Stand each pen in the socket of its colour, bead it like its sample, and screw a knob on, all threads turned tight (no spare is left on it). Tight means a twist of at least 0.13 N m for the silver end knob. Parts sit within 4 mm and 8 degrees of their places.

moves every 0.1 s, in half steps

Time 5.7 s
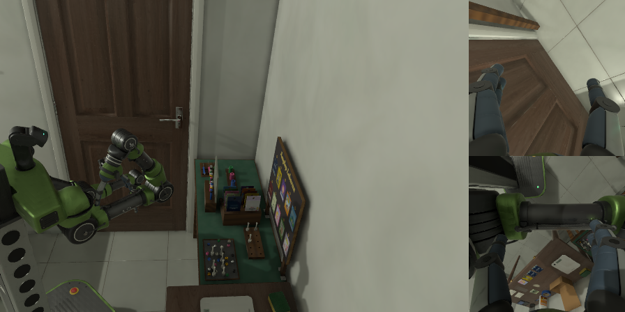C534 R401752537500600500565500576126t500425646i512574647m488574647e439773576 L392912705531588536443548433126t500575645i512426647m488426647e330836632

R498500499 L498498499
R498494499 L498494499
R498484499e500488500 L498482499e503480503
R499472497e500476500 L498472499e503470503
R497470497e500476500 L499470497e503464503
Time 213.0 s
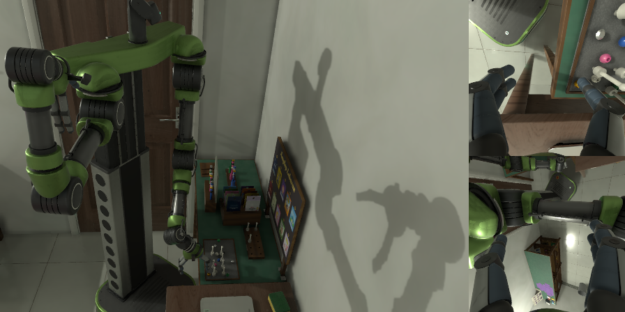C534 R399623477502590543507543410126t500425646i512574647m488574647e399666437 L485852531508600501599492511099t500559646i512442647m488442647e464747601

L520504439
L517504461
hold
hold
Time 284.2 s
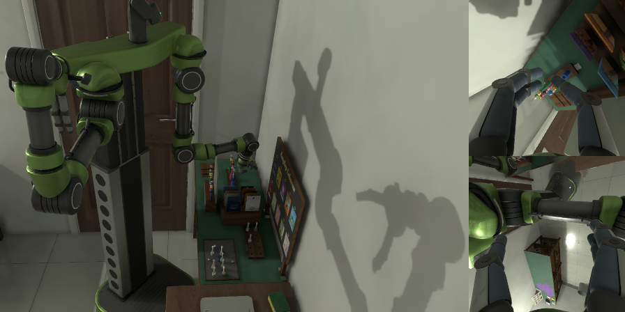C534 R399623477502590543507543410126t500425646i512574647m488574647e399666437 L544804665525582552442556441013t500516646i512485647m488485647e458749620

L447484336476426479500
L439488337476424485500
L435494337476424490500
L435500337477422492500
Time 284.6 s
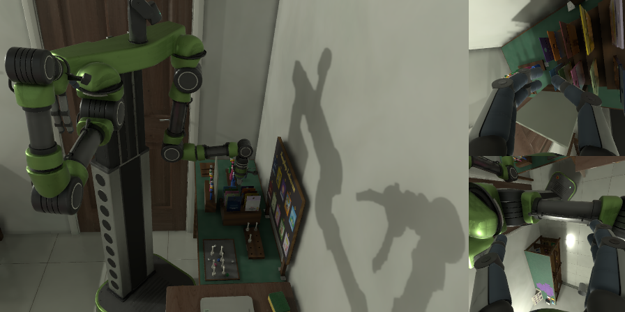C534 R399623477502590543507543410126t500425646i512574647m488574647e399666437 L535801639512585551476552418013t500516646i512485647m488485647e447748621

L438510336477424492500
L442522336477426492500
L450538337475430492500
L458552338473436491500
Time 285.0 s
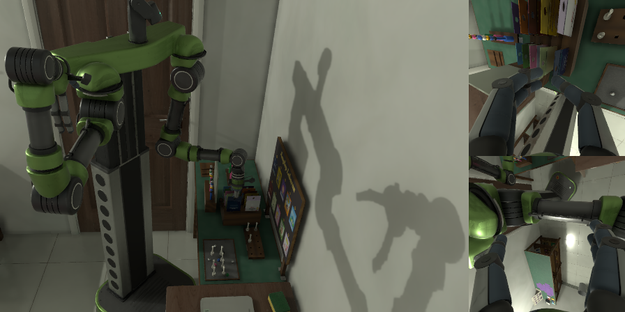C534 R399623477502590543507543410126t500425646i512574647m488574647e399666437 L526804614497590544513544411013t500516646i512485647m488485647e442747628

L468566341469444487500
L474576343465452485500
L477582346459458484500
L477588351454464485500
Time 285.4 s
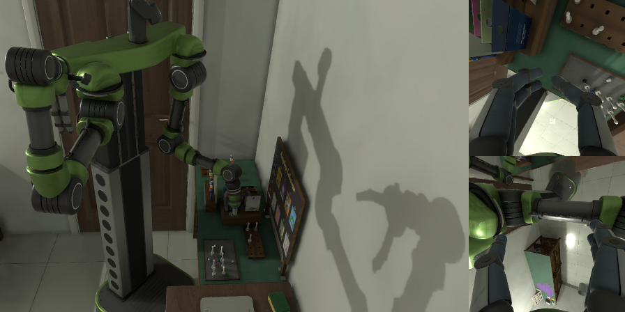C534 R399623477502590543507543410126t500425646i512574647m488574647e399666437 L522815588494596527541527413013t500516646i512485647m488485647e445747634

L477594362452470486500
L476596379455476487500
L482590414467484490500
L489576450479490493500
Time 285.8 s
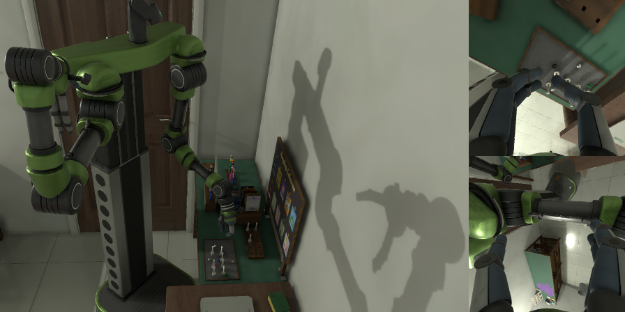C534 R399623477502590543507543410126t500425646i512574647m488574647e399666437 L518829568498600505554505416013t500516646i512485647m488485647e449747636

L496552479
hold
L500512500
hold
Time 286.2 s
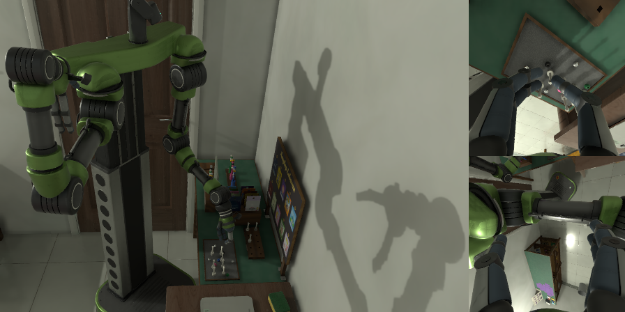C534 R399623477502590543507543410126t500425646i512574647m488574647e399666437 L518836565500600501556501417013t500516646i512485647m488485647e451748635

hold
L499500502
hold
L501510498500498500500
L501522494500496500500
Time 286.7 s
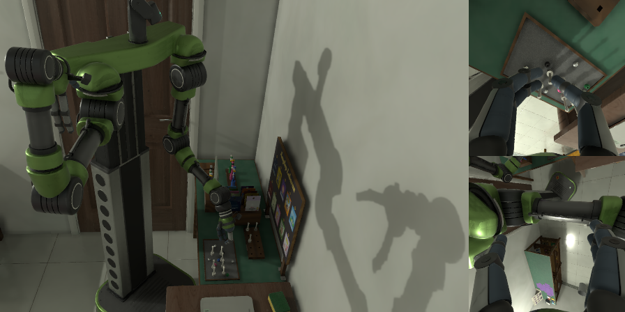C534 R399623477502590543507543410126t500425646i512574647m488574647e399666437 L518836565500600500556500417013t500516646i512485647m488485647e451748635

L502538494
L502550496
L500556500
L499552502
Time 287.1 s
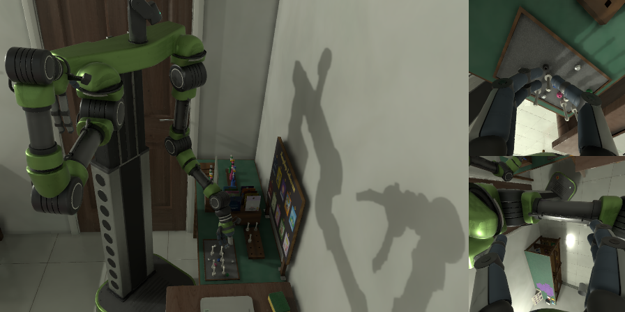C534 R399623477502590543507543410126t500425646i512574647m488574647e399666437 L518843564500600501558501418013t500516646i512485647m488485647e454748633

L499536502
L498520504
hold
hold
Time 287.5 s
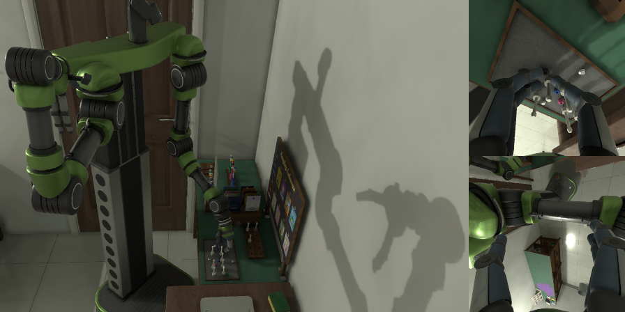C534 R399623477502590543507543410126t500425646i512574647m488574647e399666437 L518848564500600500558500418013t500516646i512485647m488485647e455749631

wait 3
L501498503
hold
L501498503
hold
hold
L501506503
L501516503498500499500
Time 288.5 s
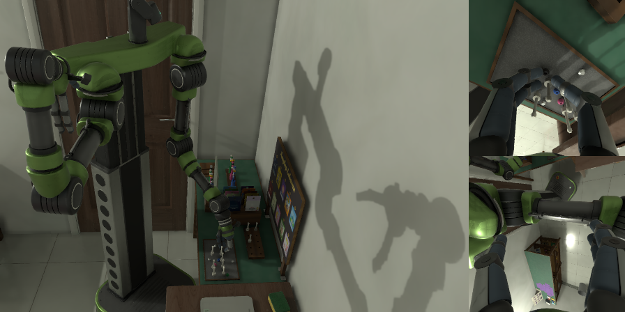C534 R399623477502590543507543410126t500425646i512574647m488574647e399666437 L518848564500600500558500418013t500516646i512485647m488485647e455749631

L501526503
L499532502
L498534504
L498532504
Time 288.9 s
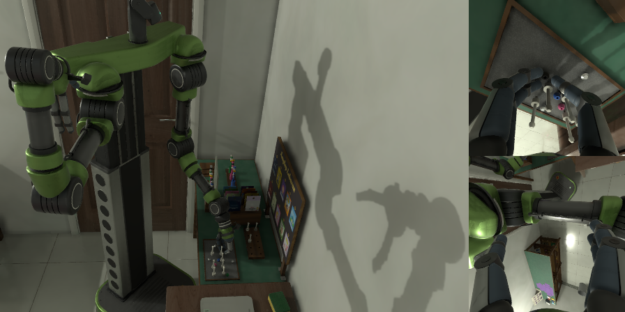C534 R399623477502590543507543410126t500425646i512574647m488574647e399666437 L518852564500600500558500418013t500516646i512485647m488485647e457749629

L498524504
hold
L499504502
hold
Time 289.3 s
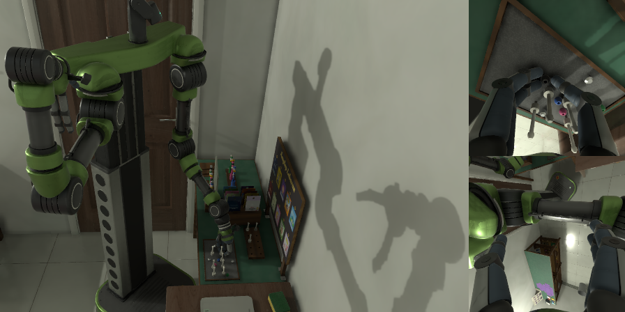C534 R399623477502590543507543410126t500425646i512574647m488574647e399666437 L518855564500600500558500418013t500516646i512485647m488485647e458749628

hold
Lt500500499m500501499
Lt500495500i500505500m500506500
Li500506500
Lt500495500
Lt500499499i500506499m500502499
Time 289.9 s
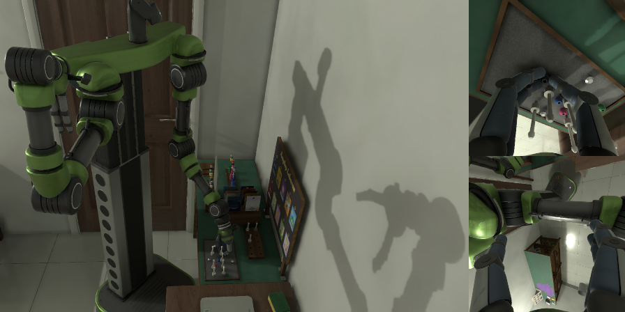C534 R399623478502590543507543410126t500425646i512574647m488574647e399666437 L518855564500600500558500418006t500512646i512490647m488487648e458749628

Li500506500
Lt500497499i500501499m500504498
L501500503m500504499
L502492505m500504499
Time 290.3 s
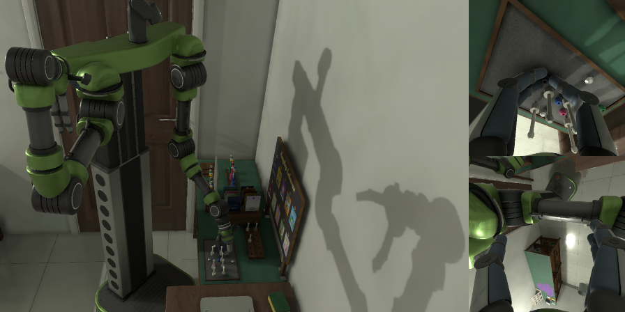C534 R399623477502590543507543410126t500425646i512574647m488574647e399666437 L518855564500600500558500418005t500512645i512492647m488487647e458749628

L503482508
L503468508
L502454505
L500438504
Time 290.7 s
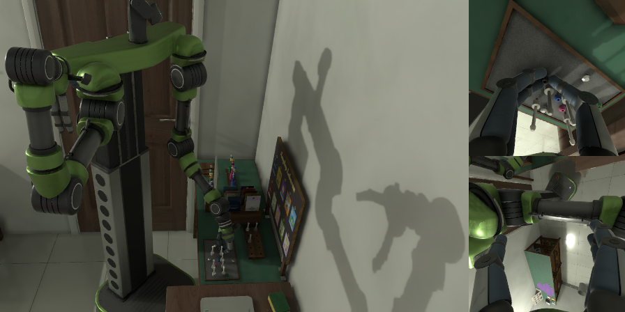C534 R399623477502590543507543410126t500425646i512574647m488574647e399666437 L519851565500600500558499418005t500511646i512491646m488488647e456749630

L498424504
L500408504
L504396511504502502500
L524392536520510500500
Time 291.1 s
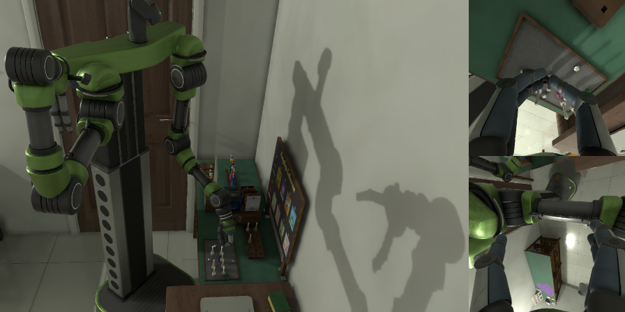C534 R399623477502590543507543410126t500425646i512574647m488574647e399666437 L519838565500600500557500418005t500511646i512491646m488488647e451748634

L544396571538520499500
L563402601554530497500
L572408620562536498500
L567412633564538503500
